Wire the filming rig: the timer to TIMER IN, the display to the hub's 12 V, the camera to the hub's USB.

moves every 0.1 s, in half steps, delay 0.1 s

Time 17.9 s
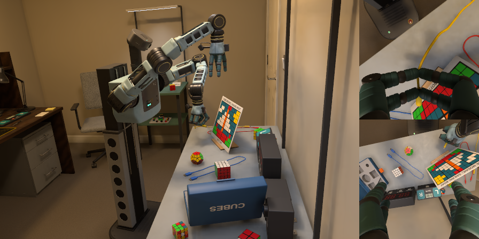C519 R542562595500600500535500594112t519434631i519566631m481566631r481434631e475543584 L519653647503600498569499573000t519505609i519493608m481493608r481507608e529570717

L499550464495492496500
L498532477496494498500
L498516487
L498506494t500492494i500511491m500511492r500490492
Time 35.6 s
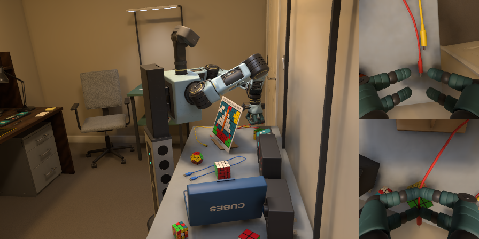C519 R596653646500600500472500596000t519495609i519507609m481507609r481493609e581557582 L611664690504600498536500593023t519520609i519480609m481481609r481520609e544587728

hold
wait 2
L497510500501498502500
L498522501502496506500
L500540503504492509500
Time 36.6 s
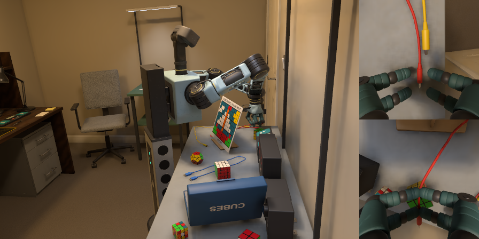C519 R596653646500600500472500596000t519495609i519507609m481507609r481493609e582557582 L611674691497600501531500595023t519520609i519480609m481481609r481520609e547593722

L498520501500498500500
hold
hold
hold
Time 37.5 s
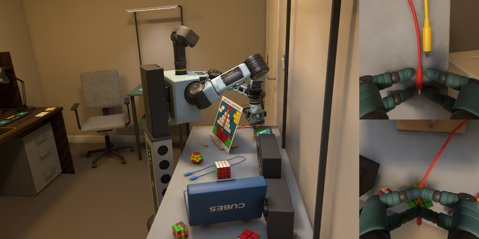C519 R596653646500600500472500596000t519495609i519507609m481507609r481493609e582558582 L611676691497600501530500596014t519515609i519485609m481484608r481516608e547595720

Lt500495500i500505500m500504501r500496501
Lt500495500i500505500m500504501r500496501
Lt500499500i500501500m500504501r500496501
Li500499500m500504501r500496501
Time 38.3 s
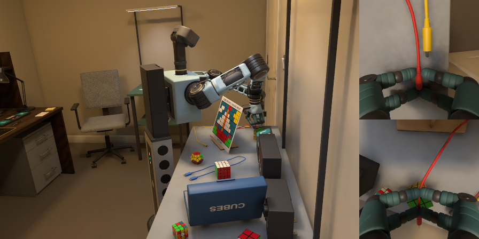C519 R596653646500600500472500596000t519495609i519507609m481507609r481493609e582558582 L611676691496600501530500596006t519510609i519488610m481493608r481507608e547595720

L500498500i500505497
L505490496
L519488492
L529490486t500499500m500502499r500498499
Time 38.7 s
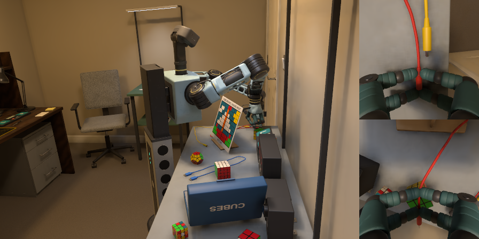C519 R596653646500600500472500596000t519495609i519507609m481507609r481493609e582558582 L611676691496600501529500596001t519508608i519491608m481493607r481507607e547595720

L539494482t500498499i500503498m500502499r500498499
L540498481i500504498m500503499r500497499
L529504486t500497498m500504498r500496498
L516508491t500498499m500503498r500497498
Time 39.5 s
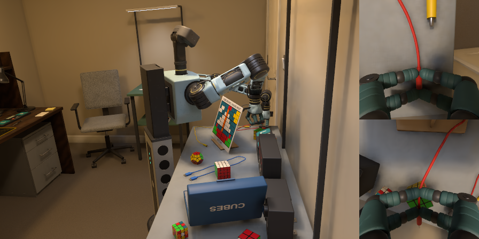C519 R596653646500600500472500596000t519495609i519507609m481507609r481493609e582557582 L620676687496600501530500596000t519508608i519491608m481494607r481506607e551599705

Lt500512500i500488500m500486501r500513501
Lt500509501m500489502r500510502
Li500495500
Lr500504501
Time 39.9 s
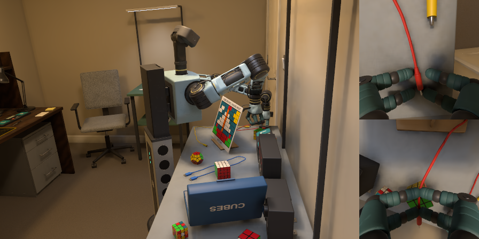C519 R596653646500600500472500596000t519495609i519507609m481507609r481493609e582558582 L620677687496600501530500596020t519518609i519482608m481484608r481516608e551599705

Li500500501m500498501
L496498501i500500501
L496490501m500498501r500502501
L494478502
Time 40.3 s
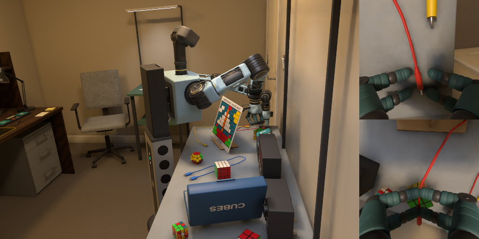C519 R596653646500600500472500596000t519495609i519507609m481507609r481493609e582558582 L620676687496600501529500596023t519520609i519480609m481481609r481519609e551599706

L488464504500500497500r500500501
L476456508498500494500m500501500
L462454513497500490500m500501500r500499500e484446583
L453456514495500489500e474446588
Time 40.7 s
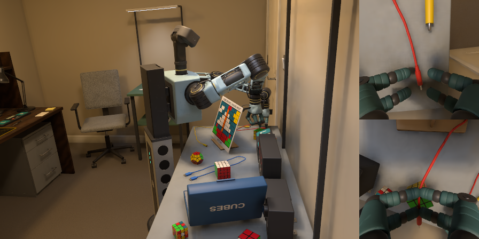C519 R596653645500600500472500596000t519495609i519507609m481507609r481493609e582557582 L619672687498600501529499596023t519520609i519480609m481480609r481520609e550595712

L453464514496500491500e474458573
L463474510495500494500
L477484506
hold
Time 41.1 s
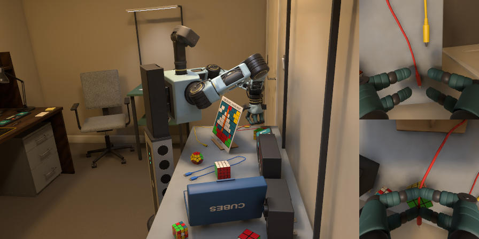C519 R596653646500600500472500596000t519495609i519507609m481507609r481493609e582557582 L612665690504600499530500596023t519520609i519480609m481481609r481519609e546587725

L496496501500500500500
hold
hold
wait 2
L498510497500494500500
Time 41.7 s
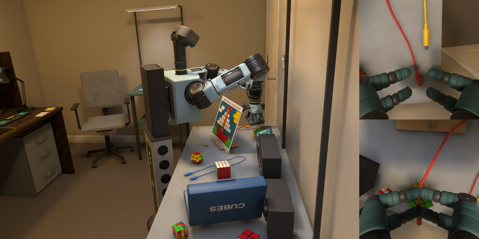C519 R596653646500600500472500596000t519495609i519507609m481507609r481493609e582557582 L611664690505600499530500596023t519520609i519480609m481481609r481519609e545586727

L498522494500488500500
L499540491500478500500
L499550488500474500500
L499550491500478500500
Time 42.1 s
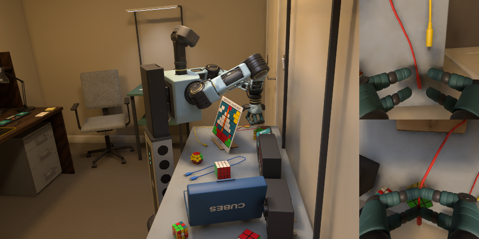C519 R596653646500600500472500596000t519495609i519507609m481507609r481493609e582557582 L611668689505600499523500597023t519520609i519480609m481481609r481519609e545588726

L500540493500484500500
L498530497
L498520497
L497510500
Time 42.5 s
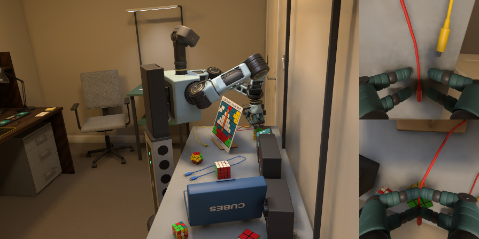C519 R596653646500600500472500596000t519495609i519507609m481507609r481493609e582557582 L611676688504600499513500599023t519520609i519480609m481481609r481519609e546592723

hold
hold
Lt500495501i500505501m500505500r500495500
hold
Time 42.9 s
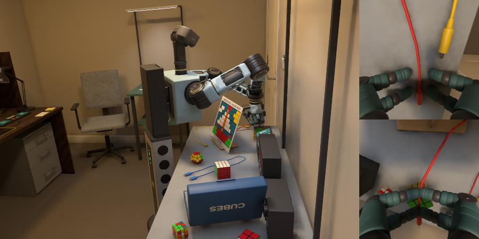C519 R596653646500600500472500596000t519495609i519507609m481507609r481493609e582557582 L611676688504600499512500599022t519519609i519481609m481481609r481519609e547593723

Lm500505500r500495500
Lt500495500i500505500m500505500r500495500
Lt500495500i500505500m500505500r500495500
Lt500495500i500505500m500505500r500495500
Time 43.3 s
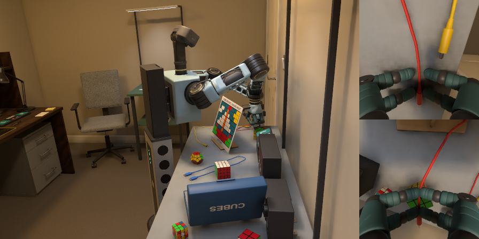C519 R596653646500600500472500596000t519495609i519507609m481507609r481493609e582557582 L611676688504600499512500599010t519513609i519487609m481487609r481513609e547593723

Lt500496501i500504501m500505500r500495500
Lt500496501i500504501m500505500r500495500
Lt500496501i500504501m500500499r500500499
Lt500496500i500504500m500499499
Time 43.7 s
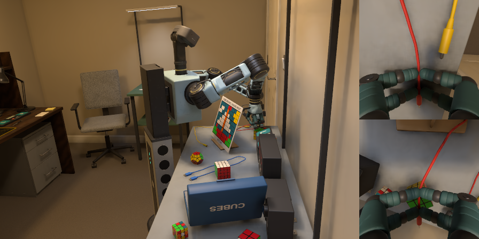C519 R596653646500600500472500596000t519495609i519507609m481507609r481493609e582557582 L611676688504600499512500599000t519507609i519492609m481491610r481509610e547593723

Lt500495500i500505500r500501499
Lt500495500
L498504501t500498498i500503498m500503498r500497498
Lt500497497i500506496m500506497r500494497
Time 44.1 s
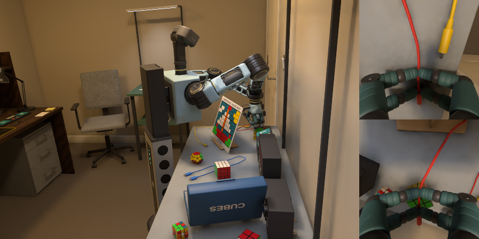C519 R596653646500600500472500596000t519495609i519507609m481507609r481493609e582557582 L611676688504600499512500599000t519505610i519492610m481490609r481510609e547593723

Lt500496496i500507495m500507496r500493496
L498496501t500497498i500505497m500504498r500496498
L498490501m500504498
L498480501t500496497i500506496r500495497
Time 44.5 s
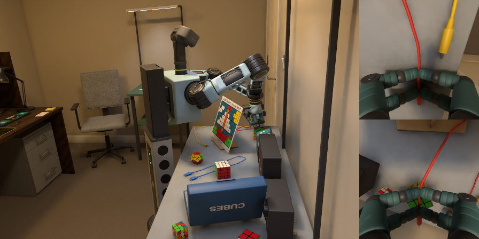C519 R596653646500600500472500596000t519495609i519507609m481507609r481493609e582558582 L611676688504600499512500599000t519506609i519492609m481492608r481508608e546592723

L497472500i500507496m500505497
L497466500t500496497
R497496500 L497460500i500506496
R499486498 L497442502501498502500
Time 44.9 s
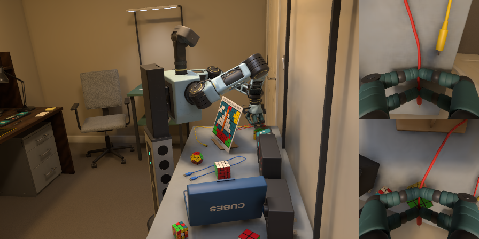C519 R596653646500600500472500596000t519495609i519507609m481507609r481493609e582557582 L611671688505600499512500599000t519506609i519493609m481492608r481508608e546590724

R500468497 L495424504501498504500
R501442494 L496406505501498504500
R504416492500498500500 L495396504501498504500t500495497i500507495m500506496r500494496
R506400491 L494390505501496504500t500494496i500508494m500507495r500493495
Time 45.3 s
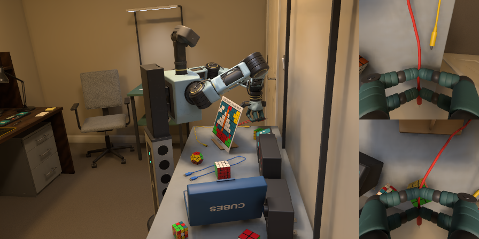C519 R597644645500600500472500596000t519495609i519507609m481507609r481493609e580554579 L611656689503600500511500599000t519506609i519493609m481492608r481508608e545582726

R507390490500498500500 L489386508501494504500t500494495i500510493m500508494r500492494
R506386488 L482380513501490504500t500493494i500511492m500509493r500491493
R506384488 L476376515501488504500i500512491m500510492r500490492
R507384485500498500500 L472374520500486503500t500492494m500511492r500489492
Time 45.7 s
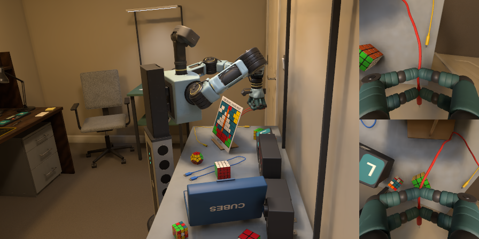C519 R598628643500600500471500596000t519495609i519507609m481507609r481493609e577550574 L609639690501600500507500600000t519505609i519493609m481492608r481508608e543576728

R509386481 L470372519500486503500
R513386471 L468372523500484500500
R517386463 L465374523500484500500
R519386454e472478478 L459378529501482502500e463446514
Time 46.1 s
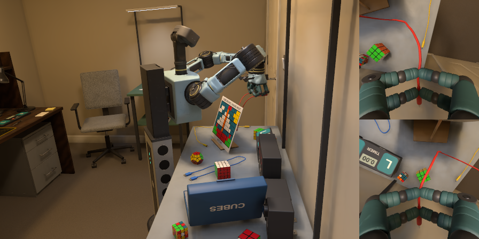C519 R600608640500600501470499595000t519495609i519507609m481507609r481493609e572545569 L604617694501600500498500600000t519505609i519493609m481492609r481508609e538566731

R521386450 L452380532500482503500
R521384450 L445384540501480502500
R521386450 L440386543501480502500
R521390450 L440388546501480502500
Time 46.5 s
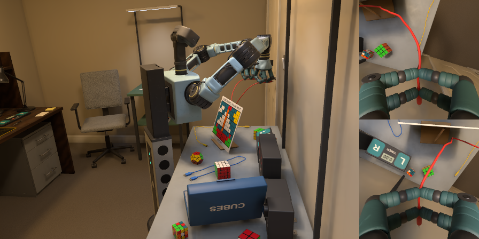C519 R604588631500600501470499595000t519495609i519507609m481507609r481493609e567541564 L596596699501600500487500599000t519505609i519493609m481492609r481508609e531557735

R519396454 L440390546498480501500
R516418464 L441394545498480501500e449450505
R511440475 L444402543501482502500e445442495
R504466485 L455422533501486502500e456448490
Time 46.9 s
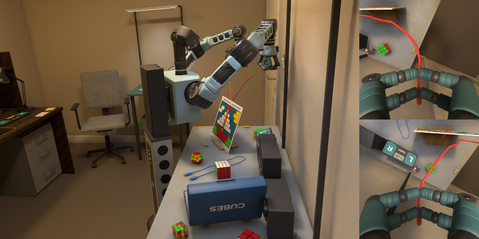C519 R608571624500600501470499595000t519495609i519507609m481507609r481493609e565539564 L586578707501600500476500597000t519505609i519493609m481492609r481508609e522550738

L466444522501490502500e469464488
L481468511
hold
hold
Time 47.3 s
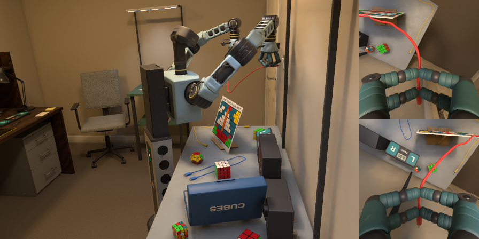C519 R608568623500600500470500595000t519495609i519507609m481507609r481493609e564538565 L581569711500600500470500596000t519505609i519493609m481492609r481508609e515543737

R499500498
hold
hold
hold
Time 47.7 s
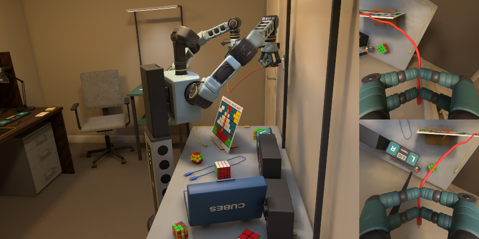C519 R608568623500600500470500595000t519495609i519507609m481507609r481493609e564538565 L581568711500600500470500595000t519505609i519493609m481492609r481508609e515542736

hold
hold
hold
B499499498
B494494492
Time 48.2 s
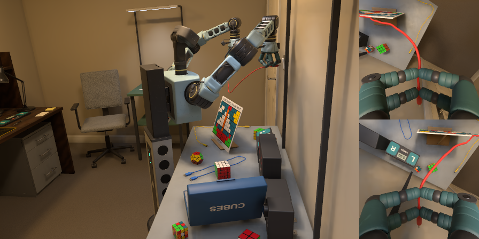C519 R608568623500600500470500595000t519495609i519507609m481507609r481493609e564538564 L581569711500600500470500596000t519505609i519493609m481492609r481508609e515542736

B486487483
B477479473
B469472464
B463466456
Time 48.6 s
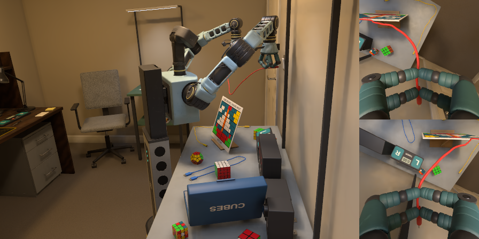C519 R603568608500600500476500597000t519495609i519507609m481507609r481493609e552538547 L581569698500600500476500597000t519505609i519493609m481492609r481508609e516542723

B458462449
B454459445
B451457443
B451457442
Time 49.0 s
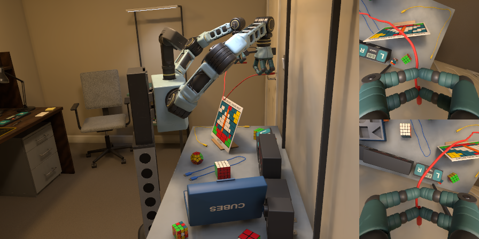C519 R583569567500600500492500600000t519495609i519507609m481507609r481493609e523538516 L576569659500600500492500600000t519505609i519493609m481492609r481508609e516542694

B452458442
B454460445
B458463450
B464467457
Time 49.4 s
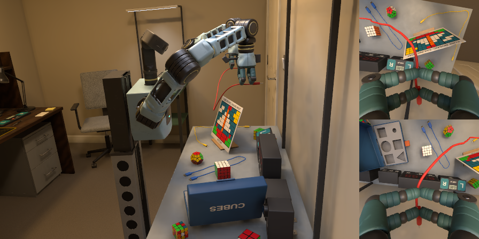C519 R558568531500600501507499600000t519495609i519507609m481507609r481493609e496538494 L565568623500600501507499600000t519505609i519493609m481492609r481508609e513542672

B471473465
B479480474
B487487483
B494495493
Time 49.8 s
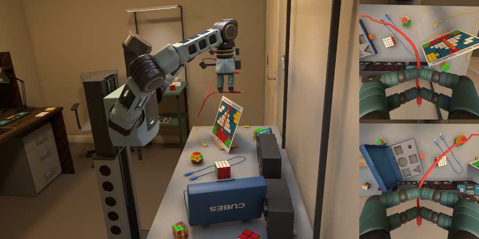C519 R537568508500600501518499598000t519495609i519507609m481507609r481493609e472538479 L554568599500600501518499598000t519505609i519493609m481492609r481508609e508543653

hold
hold
hold
R493498497
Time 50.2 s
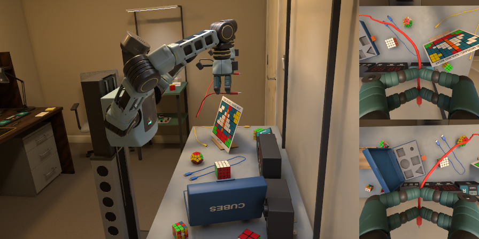C519 R536569507500600500519500598000t519495609i519507609m481507609r481493609e469538477 L554569598500600500519500598000t519505609i519493609m481492609r481508609e507543651

hold
hold
hold
hold
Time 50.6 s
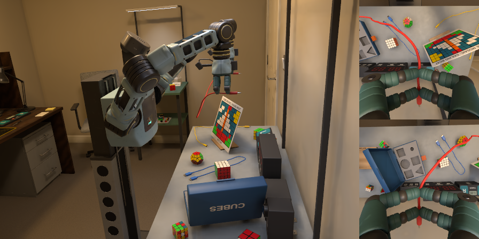C519 R535568507500600500519500598000t519495609i519507609m481507609r481493609e469538477 L553568597500600500519500598000t519505609i519493609m481492609r481508609e507542651

hold
hold
hold
hold
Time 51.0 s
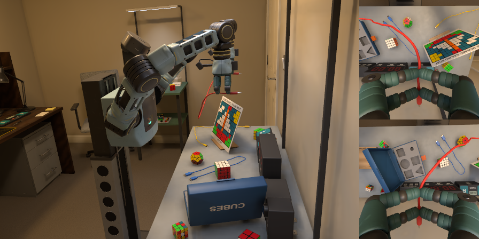C519 R535568507500600500519500598000t519495609i519507609m481507609r481493609e469538477 L553569597500600500519500598000t519505609i519493609m481492609r481508609e507542651

hold
hold
hold
R507510503 L505504494502500499500
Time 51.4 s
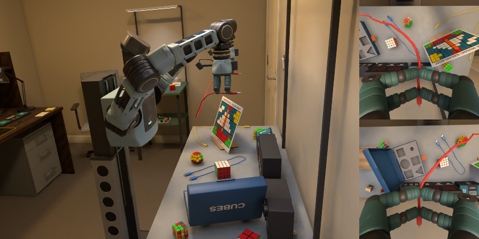C519 R535568507500600500519500598000t519495609i519507609m481507609r481493609e469538477 L553569597500600500519500598000t519505609i519493609m481492609r481508609e507543651

R518524504 L513516488506500498500
R539548506 L522544482510500497500
R557570508 L524574478515502497500
R570584511 L520604480519502496500
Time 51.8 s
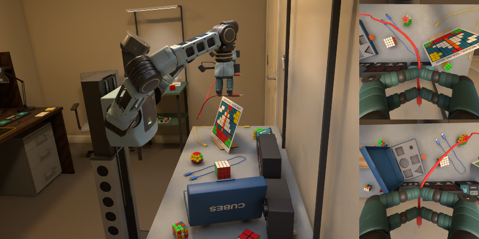C519 R538572507500600500519500598000t519495609i519507609m481507609r481493609e471539477 L555571596501600503519497598000t519505609i519493609m481492609r481508609e509543649

R570586511 L515624487521502495500
R557570511499498498500 L509636491521502495500
R540550508 L504638492520502493500
R521526505 L504638492520500493500
